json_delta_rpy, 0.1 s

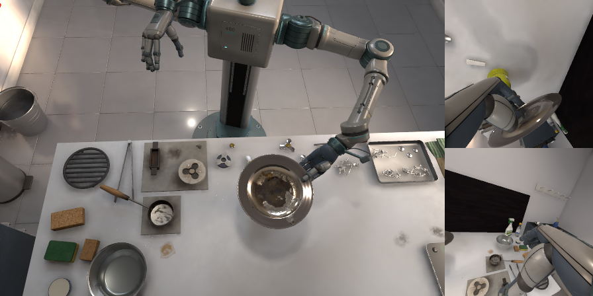R 415 -172 1209, 39 31 -87, 89 -38 27, 93, tips 15 -10 122, 21 103 119, 4 105 123, -13 105 119, -28 101 98. L 609 314 1009, 76 -65 8, -6 6 100, 0, tips 16 -43 120, 23 -55 121, 3 -57 122, -12 -56 119, -27 -54 107. Camera 1012 108 1879, -46 -7 -89, -23 97 4

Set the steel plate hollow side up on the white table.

{"left": {"position": {"x": 21.6, "y": 4.5, "z": -0.4}, "rotation": {"roll": 0.1, "pitch": 0.1, "yaw": 2.6}}}
